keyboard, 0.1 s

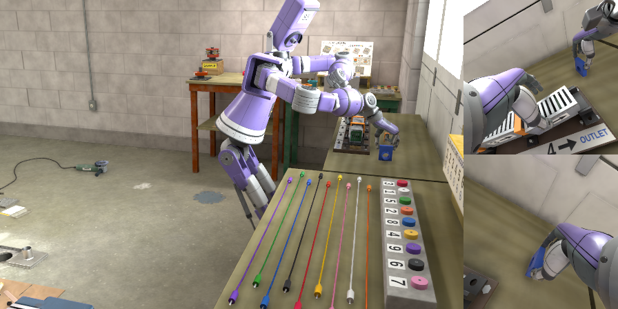R 650 551 1806, 4 99 14, 96 0 -28, 31, tips 14 14 124, 16 77 125, 6 45 63, -10 43 56. L 573 491 2009, -3 99 -17, -98 1 22, 70, tips 15 -4 124, 24 -89 125, 7 -89 125, -10 -40 66. Base. Camera 1499, 0 31 95, 100 0 0

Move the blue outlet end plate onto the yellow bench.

R> r1 x14 thumb -2 -11 1 index -1 10 1 L> f9 s2 j1 x1
